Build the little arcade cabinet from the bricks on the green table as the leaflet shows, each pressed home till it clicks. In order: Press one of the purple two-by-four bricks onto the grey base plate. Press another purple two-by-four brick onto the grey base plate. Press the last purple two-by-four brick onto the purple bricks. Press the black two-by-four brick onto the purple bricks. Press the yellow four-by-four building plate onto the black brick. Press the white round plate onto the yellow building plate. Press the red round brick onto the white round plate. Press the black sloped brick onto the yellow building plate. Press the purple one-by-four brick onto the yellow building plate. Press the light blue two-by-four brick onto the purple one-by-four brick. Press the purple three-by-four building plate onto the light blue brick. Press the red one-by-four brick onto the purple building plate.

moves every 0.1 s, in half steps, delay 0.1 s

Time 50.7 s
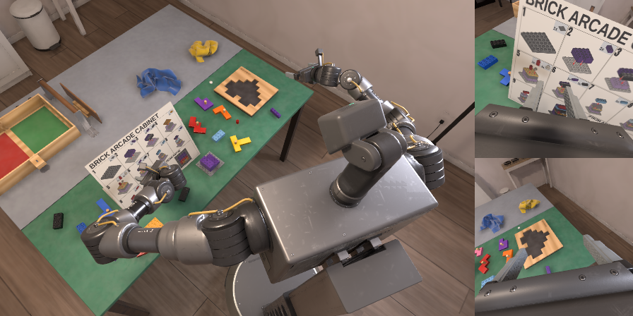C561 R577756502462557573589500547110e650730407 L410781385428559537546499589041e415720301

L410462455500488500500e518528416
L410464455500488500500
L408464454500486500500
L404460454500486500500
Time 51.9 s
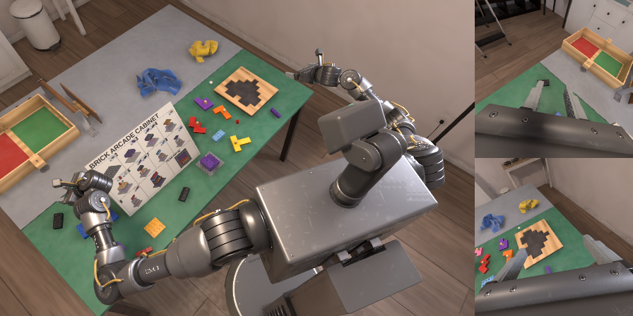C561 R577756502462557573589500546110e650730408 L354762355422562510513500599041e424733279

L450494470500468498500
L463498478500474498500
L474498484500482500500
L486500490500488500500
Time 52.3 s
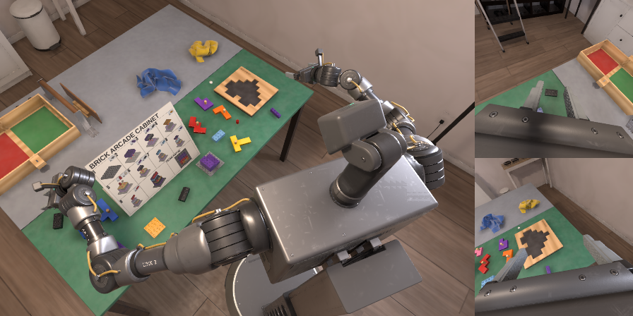C561 R577756502462557573589500546110e650730407 L340760347424564491488500599041e421730286

L491500494500492500500
hold
hold
hold
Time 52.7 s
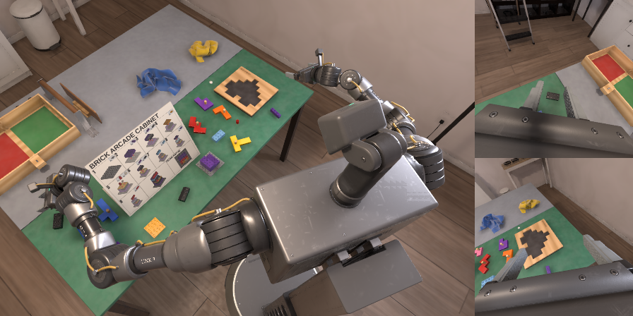C561 R577756502462557573589500546110e650730407 L338760346424564486482500598041e420728288

R500502500 L500502498e504508501
R500510500e498510502 L500510498e504516501
R500522500e500522502 L500522500e502526500
R500534500e500536500 L500534502e500536502
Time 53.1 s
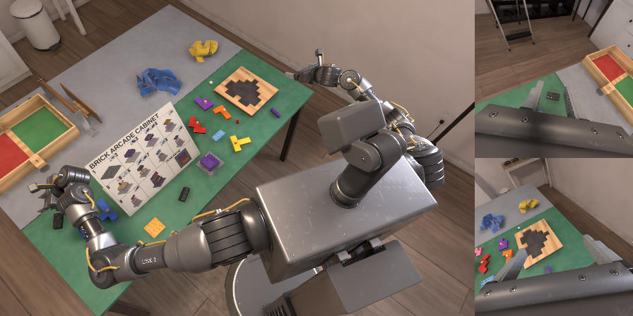C561 R577757502462557573589500546110e650731408 L338761346424564486482500598041e420730288

R500546500e500544500 L500546502e500542500
R500556500e498548498 L500554500e500542500
R500550500e498544498 L500550498e500540500
R500542498e500540500 L502542498e500540500
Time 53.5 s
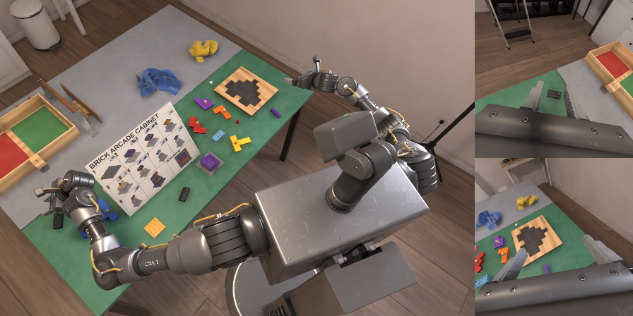C561 R577767502462557573589500546110e650740407 L338771346424564486482500598041e420738288

R500538498e500540500 L502540500e500540500
R500538500e500540502 L500538500e500540502
R500538500e500540502 L500538500e500542502
R500542500e500542500 L500542500e500542500
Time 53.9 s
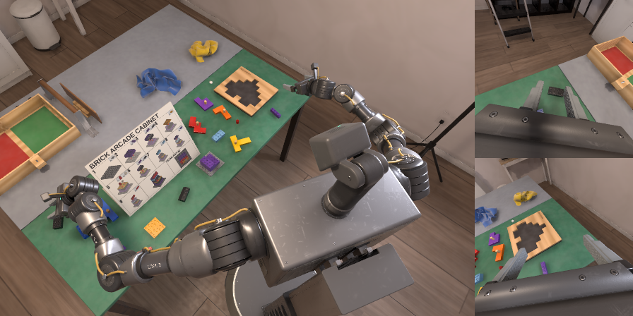C561 R577776502462557573589500546110e650749407 L338780346424564486482500598041e420747288

R500542500e498542500 L500542500e500542500
R500542500e498540500 L500540500e500540502
R500538500e500538502 L500536500e500540502
R500538500e500540502 L500538500e500540500
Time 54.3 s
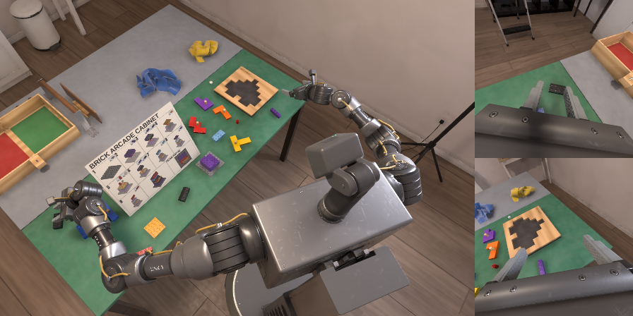C561 R577785502462557573589500546110e650758407 L338789346424564486482500598041e420756288

R502536500e500540502 L500538500e500542500
R500532498e500540502 L500532498e500542502
R500520500e499528504 L502520500e500532502
hold
